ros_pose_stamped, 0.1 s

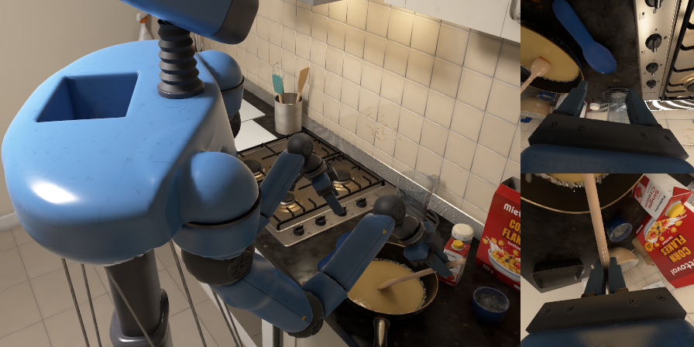R 617 56 189, 66 -17 -73, 50 82 27, 12. L 416 387 167, 49 -2 -87, 4 100 0, 70. Base. Camera 108 -810 1066, 6 84 -55, 100 -8 -2
right_pose: {position: {x: 0.6173, y: 0.0557, z: 0.1891}, orientation: {x: 0.298, y: 0.881, z: 0.028, w: 0.367}}
right_gripper: {position: 0.0120}
left_pose: {position: {x: 0.4159, y: 0.3867, z: 0.1668}, orientation: {x: 0.020, y: 0.967, z: -0.005, w: 0.256}}
left_gripper: {position: 0.0699}
base: {forward: 0.0000, left: 0.0000, turn_left: 0.000}

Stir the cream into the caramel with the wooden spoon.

right_pose: {position: {x: 0.6167, y: 0.0548, z: 0.1895}, orientation: {x: 0.299, y: 0.881, z: 0.029, w: 0.367}}
right_gripper: {position: 0.0002}
left_pose: {position: {x: 0.4152, y: 0.3860, z: 0.1674}, orientation: {x: 0.020, y: 0.966, z: -0.005, w: 0.256}}
base: {forward: 0.0000, left: 0.0001, turn_left: 0.000}
